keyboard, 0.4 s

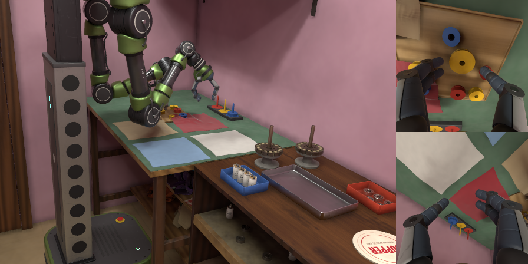R 65 462 1715, 17 98 12, -97 15 17, 49, tips 0 -34 145, 12 33 146, -12 33 146. L -166 596 1988, 0 100 0, -44 0 90, 67, tips 0 43 145, 12 -42 147, -12 -42 147. Base. Camera 1445, 2 35 94, 100 -6 0

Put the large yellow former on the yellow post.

L> a2 f6
